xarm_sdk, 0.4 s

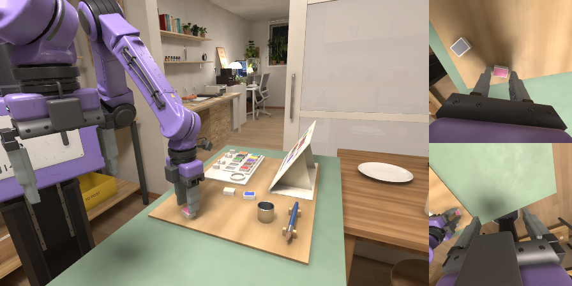R 489 -15 230, 0 0 -100, 0 -100 0, 94. L 438 222 44, 0 0 -100, 99 -10 0, 40. Base. Camera 846 -93 371, -66 69 -31, 73 68 -5
right.set_servo_cartesian([489.0, -15.2, 229.8, 180.0, -0.1, -0.1])
right.set_gripper_position(850)
left.set_servo_cartesian([437.9, 222.2, 43.6, -179.8, 0.2, 84.0])
left.set_gripper_position(363)
base.move(0.0, 0.0, 0.0)

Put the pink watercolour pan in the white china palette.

right.set_servo_cartesian([489.1, -15.2, 229.7, 180.0, 0.0, -0.1])
left.set_servo_cartesian([438.2, 222.3, 29.0, -179.8, 0.2, 83.5])
base.move(-0.2, 0.0, 0.0)
